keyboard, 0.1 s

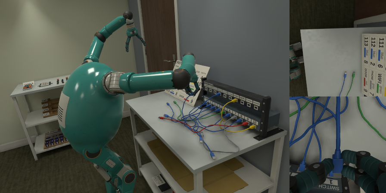R 252 458 1197, 10 99 14, -66 -4 75, 7, tips 0 -13 144, 12 13 146, -12 11 146. L -90 179 1603, 12 98 14, 94 -15 30, 126, tips 0 75 145, 12 -74 147, -12 -74 147. Base. Camera 1413, -4 35 94, 99 11 0

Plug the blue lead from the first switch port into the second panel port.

R> d18 r2 w3 e3 x7
